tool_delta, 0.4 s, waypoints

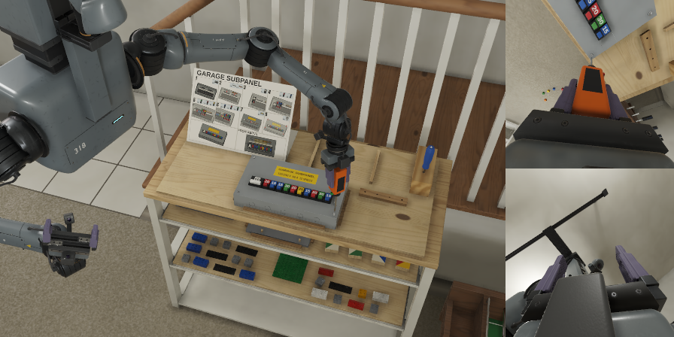R -449 1044 818, 31 -92 -22, 95 31 7, 94. L 238 1368 1254, 8 99 -15, 91 -1 42, 46. Base. Camera 1625, -2 72 69, 100 3 0

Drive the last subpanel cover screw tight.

R500502499500500500500 L497503490501501500490 B500500500
